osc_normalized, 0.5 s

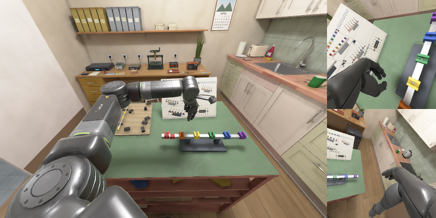R 445 -130 519, 0 0 -100, 100 0 0, 96, tips 15 -12 123, 21 106 124, 4 106 125, -13 107 122, -28 104 102. L 525 227 132, -24 2 -97, -97 -8 24, 10, tips 16 -35 122, 23 -60 124, 6 -61 124, -10 -40 64, -21 -39 58. Base. Head 38 36. Camera 76 55 555, 62 50 -61, 62 -79 -2

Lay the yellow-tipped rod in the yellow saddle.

[-0.001, 0.006, 0.000, 0.000, 0.000, 0.000, -1.00, 0.000, 0.000, 0.000, 0.000, 0.000, 0.000, 0.000, 0.000, 0.000, 0.000, 0.000, 0.000, 0.000, 0.000, 0.000, -0.273, 0.684, -0.036, 0.011, 0.042, -0.375, 0.57, -0.003, 0.033, 0.011, 0.001, -0.021, 0.006, 0.001, -0.020, 0.006, -0.002, 0.000, 0.019, 0.000, 0.000, 0.016, 0.000, 0.000, 0.000, 0.000, 0.000]
